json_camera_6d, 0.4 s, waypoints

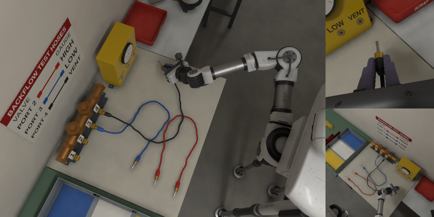R 13 -196 1351, -56 -32 77, 73 -63 27, 16. Camera 1279, 3 -36 -93
{"arm": {"position": [0.013, -0.196, 1.351], "rotation": [-0.396, -0.709, -0.584, 0.731, -0.628, 0.266], "gripper": 0.016}}

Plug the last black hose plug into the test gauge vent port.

{"arm": {"position": [-0.079, -0.243, 1.375], "rotation": [-0.545, -0.508, -0.667, 0.367, -0.860, 0.354], "gripper": 0.000}}
